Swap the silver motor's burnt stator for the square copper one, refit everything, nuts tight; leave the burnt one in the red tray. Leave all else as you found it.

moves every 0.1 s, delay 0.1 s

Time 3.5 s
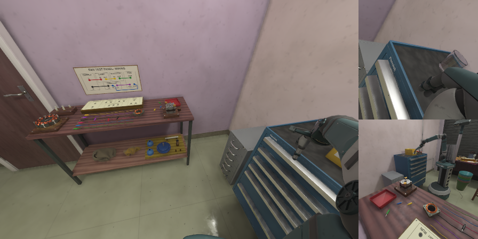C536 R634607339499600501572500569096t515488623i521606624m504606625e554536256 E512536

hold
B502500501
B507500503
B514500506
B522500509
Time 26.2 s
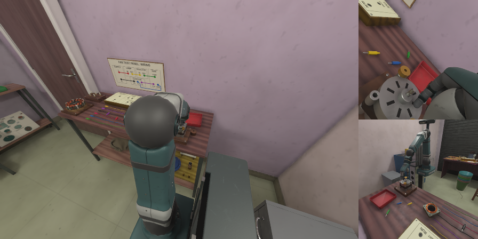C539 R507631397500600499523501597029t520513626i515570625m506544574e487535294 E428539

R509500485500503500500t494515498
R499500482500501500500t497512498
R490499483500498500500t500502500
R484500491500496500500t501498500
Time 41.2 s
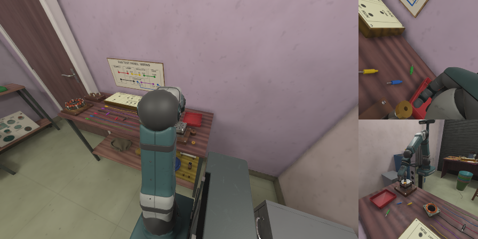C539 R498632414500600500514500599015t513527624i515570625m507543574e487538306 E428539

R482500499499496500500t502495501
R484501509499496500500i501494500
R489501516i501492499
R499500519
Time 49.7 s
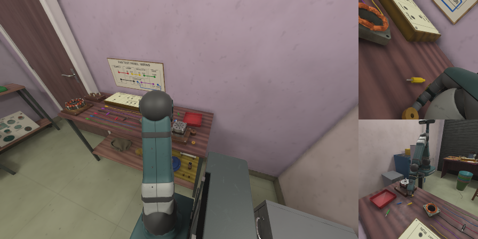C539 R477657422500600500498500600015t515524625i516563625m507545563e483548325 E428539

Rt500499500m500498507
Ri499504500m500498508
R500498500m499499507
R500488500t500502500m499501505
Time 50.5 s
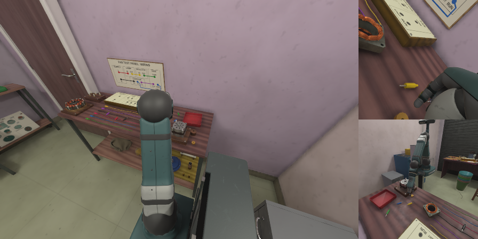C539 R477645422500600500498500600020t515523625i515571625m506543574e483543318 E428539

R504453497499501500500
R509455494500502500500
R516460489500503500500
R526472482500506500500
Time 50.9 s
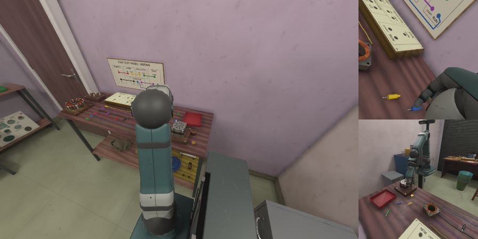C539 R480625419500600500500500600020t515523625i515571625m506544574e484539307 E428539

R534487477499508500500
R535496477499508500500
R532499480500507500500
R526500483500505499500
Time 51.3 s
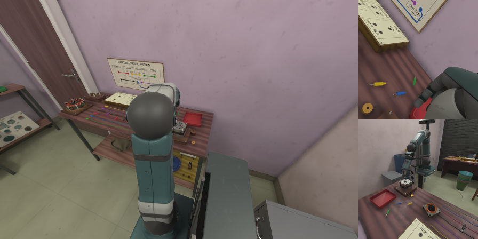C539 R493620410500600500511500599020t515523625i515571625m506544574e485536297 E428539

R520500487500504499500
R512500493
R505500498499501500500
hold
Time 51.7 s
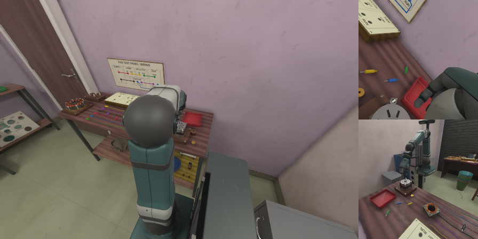C539 R500620405500600500516500599020t515523625i515571625m506544574e486535295 E428539

hold
hold
Rt500497501i500505501m500500504
Rt500486502i500516502m499505523
Rt500474501i503526501m498528544
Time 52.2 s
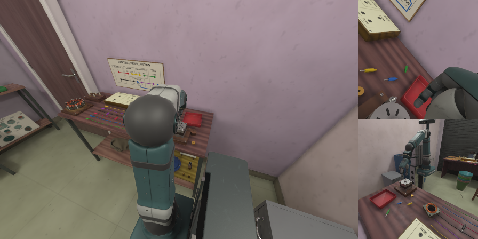C539 R500620405500600500516500599023t515521625i515574626m506544577e486536295 E428539

Rt500471497i504524498m496552544
Rt500478496i506519496m498551526
Rm501536507
Rm501518500
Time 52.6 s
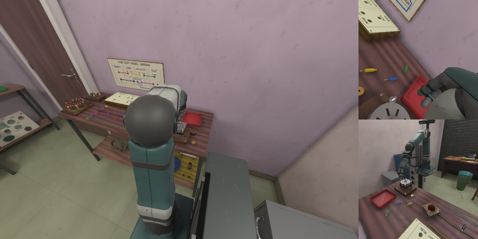C539 R500620405500600500516500599095t515489623i520601626m503598625e486536295 E428539

hold
hold
Ri500504499
hold
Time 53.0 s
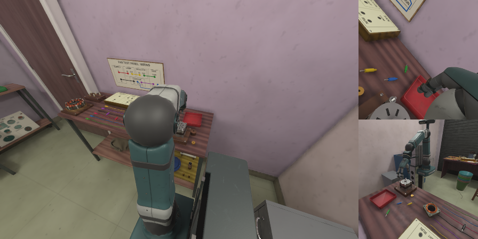C539 R500620405500600500516500599096t515488623i521602625m504606625e486536295 E428539

hold
hold
hold
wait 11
R500511500
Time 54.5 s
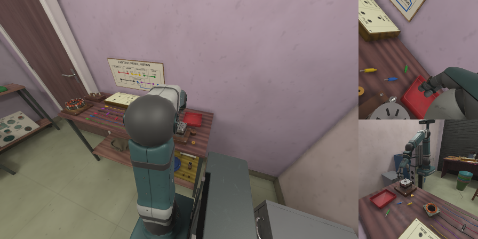C539 R500620405500600500516500599096t515488623i521606624m504606625e486536295 E428539

R500523500
R499530501
R499531501
R500528499
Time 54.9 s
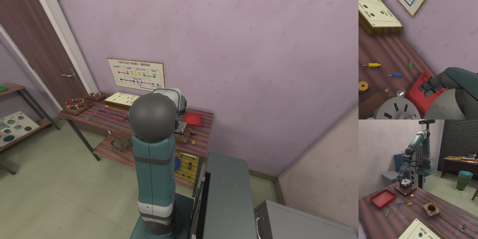C539 R500631405500600499516501599096t515488623i521606624m504606625e487537300 E428539

R500520499501500500500
R500511500
hold
hold
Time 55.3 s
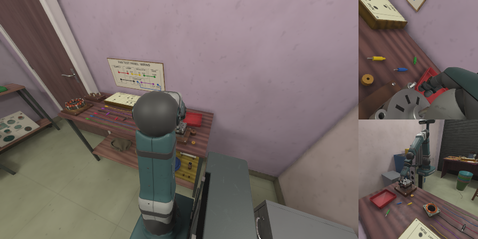C539 R500637405500600500516500599096t515488623i521606624m504606625e487537303 E428539

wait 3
Rt500506501i500495501m500496500
Rt500511502i500486501m500487500
Ri500487501
Rt500503501i500495500m500494500
Rt500504501
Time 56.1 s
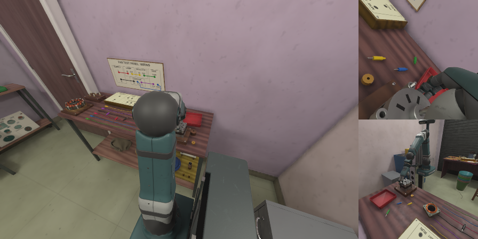C539 R500637405500600500516500599086t515493624i521594625m504594625e487537303 E428539

Rt500513502i500494501m500498500
Rt501522502i500488501m500495500
Rt501526502i500486501m500493500
hold
R500492501t500525501i499486500
R500483501
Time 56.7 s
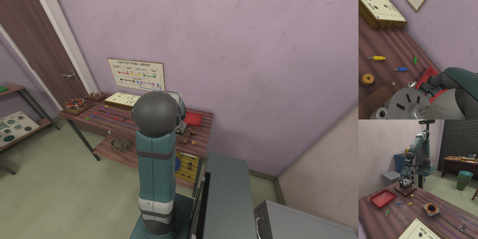C539 R500637405500600500516500599082t515496624i521593626m504593625e487537302 E428539

R500475501
R500471501
R500469501
R498469501500499500500
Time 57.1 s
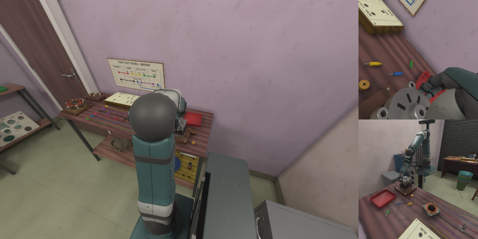C539 R500626405500600500516500599082t515497624i521594625m503594625e486536297 E428539

R485474501500496500500
R468480503500493500500
R455488504500490500500
R448495504500489500500
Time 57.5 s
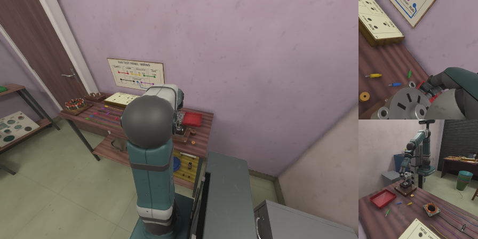C539 R491616406500600500509500600082t515497624i521594625m503594625e484535294 E428539

R446501504500488500500
R445506505500488500500
R447515505500489501500
R450524504500490501500
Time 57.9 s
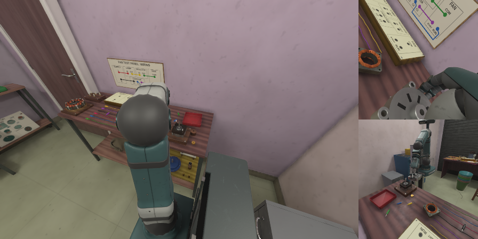C539 R469617409501600500491500600082t515497624i521594625m503594625e481536298 E428539

R459534502500492501500
R469543501500494501500
R480549501t501522501i499484501m501492500
R489550501500498500500
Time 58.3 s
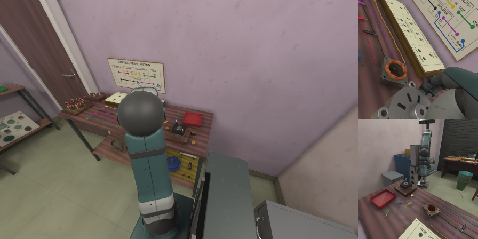C539 R454633410500600500480500598082t515497624i521594625m503594625e478539308 E428539

R495545500
R498539499
R499529499
R500520499
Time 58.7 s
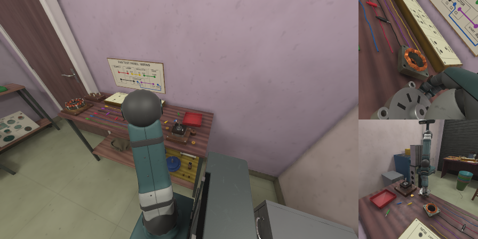C539 R452652410500600500479501598082t515497624i521594625m504594625e475543317 E428539

R500511500
hold
hold
Rt501519501i499486501m501493500
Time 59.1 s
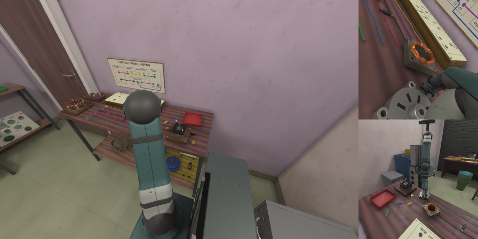C539 R452656410500600500479500598086t515495624i521595625m504595625e475544319 E428539

Rt501508501i500494501m500497500
Rt500499500i500501500m500501500
Rt500497500i500503500m500503500
Rt500496500i500505500m500505500
Rt500493499i500509499m500510500
Rt500495499i500506499m500508500
Rt500499500m500504500
R500499500
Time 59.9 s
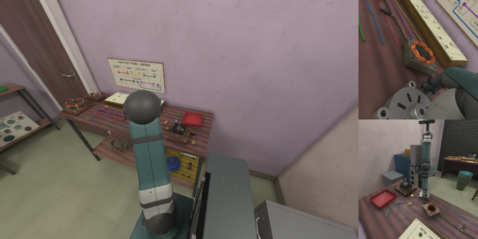C539 R452656410500600500479500598096t515488623i521604625m504604625e475544319 E428539

R500489500
R500476500
R500462499500502502500
R501453500500504503500
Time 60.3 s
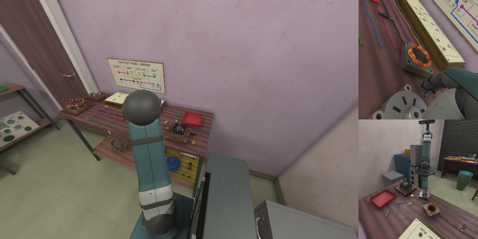C539 R452649410500600500479500598096t515490624i521604624m504604625e476541313 E428539

R505448500499506503500
R510448499499507504500
R522457498500510504500
R536469497500512503500
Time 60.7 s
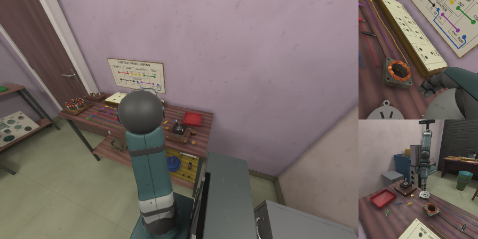C539 R455627410494600500489499599096t515490624i521604624m504604625e480537301 E428539

R546483497499514503500
R552494496499516504500
R556500495500517504500
R557500495500517503500
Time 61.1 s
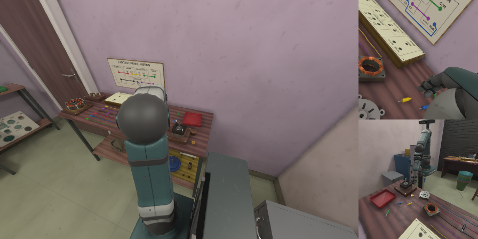C539 R477620407488599502515500599096t515490624i521604624m504604625e483536295 E428539

R556502495500515502500
R555506496500513500500
R542518497500509499500
R524533498500504499500
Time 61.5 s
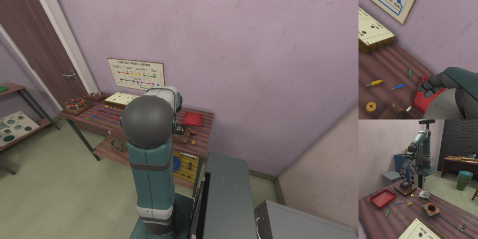C539 R498624405486599504534500594096t515490624i521604624m504604625e486536295 E428539

R511539499500502499500
R505538499
R502531499
R501523500
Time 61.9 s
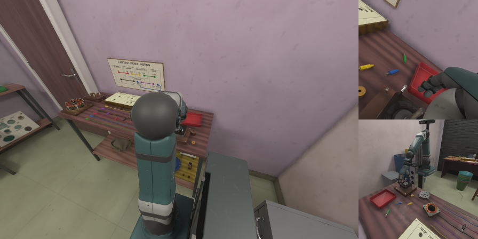C539 R501638405487599504536500593096t515490624i521604624m504604625e488538303 E428539

R500513500
R500504500
hold
hold
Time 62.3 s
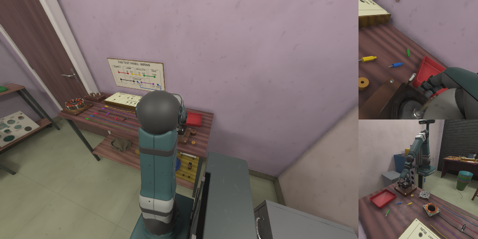C539 R501643405487599505535500594096t515490624i521604624m504604625e488538305 E428539

R500500500500500500500t500512501i500487501m500490500
Rt500514501m500488500
Rt500507501i500494501m500488500
Rt500497500i500501500m500495500
Rt500511502i500493501m500498500
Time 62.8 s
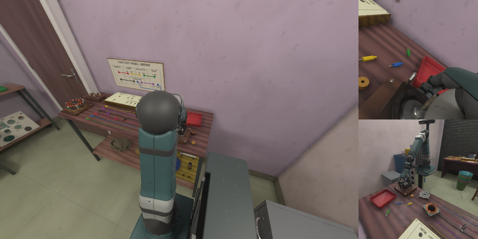C539 R501643405487599505535500593085t515495624i521595626m504594625e488538305 E428539

Rt501527501i499484500m500494500
Rt501539499i499477500m501490500
Rt501538498m501489499
R500497501i500477499
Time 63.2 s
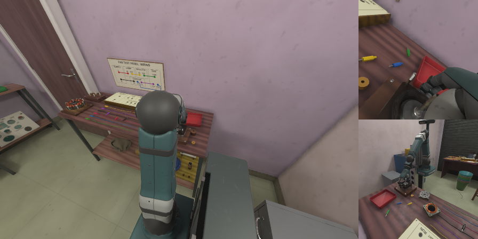C539 R501643405487599505535500594081t516498625i521593626m504594625e488538305 E428539

R500489501t501536498
R500480501
R500473501
R500469501
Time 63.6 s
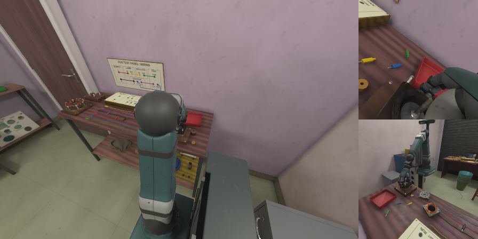C539 R501638405487599505536500593081t516498625i521593626m504594625e487537301 E428539

R500468501
R500469501
R500470501
R501471503
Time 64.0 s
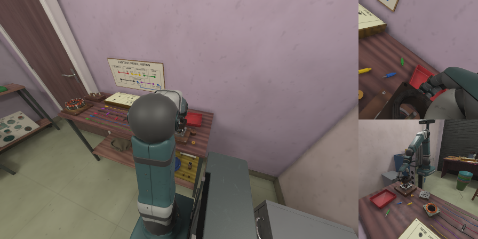C539 R501626405487599505536500593081t515498625i522593625m504595625e486536295 E428539

R504471507
R509475516500501500500
R518483529500503500500
R525491538500504500500
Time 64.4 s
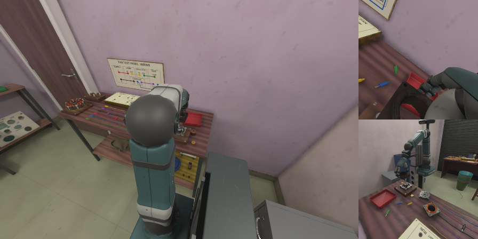C539 R505615412487599505538501593081t515498625i522593625m505595625e488537299 E428539

R527495542501504500500
R528497542501503500500
R528499542501503500500
R528503542501503500500
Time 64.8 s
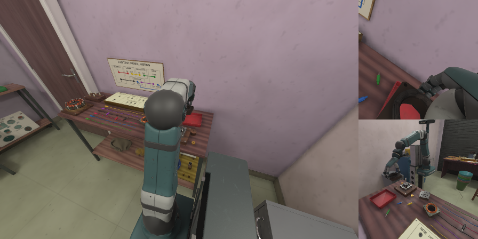C539 R516615428487599505542501591081t515498625i522593625m505595625e493543317 E428539

R526511540501503500500
R523521534
R518532526501501499500
R512538517501501500500
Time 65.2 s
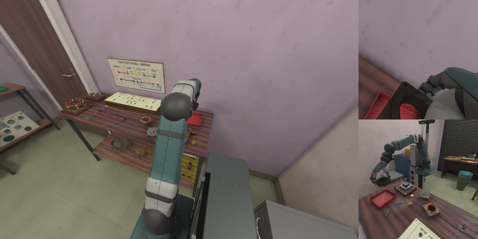C539 R527622445488599505545501589081t515498625i522593625m505595625e499555332 E428539

R506539509501501500500
R503534503t503535499m499487500
R501526500
R500517499
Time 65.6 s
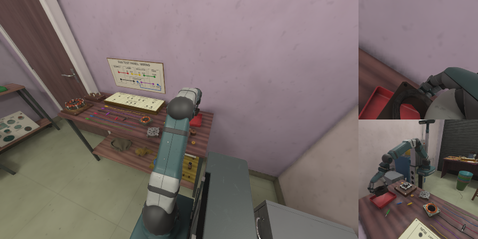C539 R529641449488599506546501589081t515498625i521593625m504595626e501560338 E428539

R499506499
hold
R500497499
hold
